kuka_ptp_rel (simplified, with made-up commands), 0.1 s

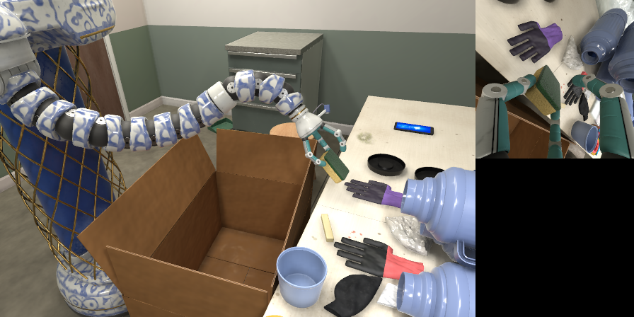R joints -14 23 -14 13 -40 -29 92, 982 177 171, 70 -7 -71, 27 -90 35, 67, tips 0 -42 147, 35 20 147, -36 22 147. Torso joints 353. Camera 1111 -683 680, -40 75 -52, 90 44 -6

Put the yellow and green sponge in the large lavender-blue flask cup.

PTP_REL {A1 0.10, A2 -0.01, A3 0.02, A4 0.06, A5 0.09, A6 -0.04, A7 -0.25}
GRIP(64.9)
